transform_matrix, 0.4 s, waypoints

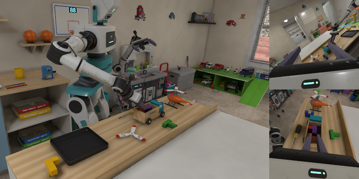R 434 -310 97, 40 62 -67, 84 -54 1, 22. L 379 172 373, 48 -87 -11, -84 -42 -33, 128. Base. Camera 547 -1340 574, -15 93 -34, 98 18 6
right matrix: 0.360 0.841 0.404 0.434 0.568 -0.541 0.620 -0.310 0.740 0.006 -0.673 0.097; gripper: 0.022
left matrix: -0.239 -0.844 0.480 0.379 -0.251 -0.423 -0.870 0.172 0.938 -0.328 -0.111 0.373; gripper: 0.128
base: 0.000 0.000 0.000

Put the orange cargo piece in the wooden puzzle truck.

right matrix: 0.361 0.841 0.404 0.433 0.568 -0.542 0.619 -0.311 0.739 0.006 -0.673 0.090; gripper: 0.000
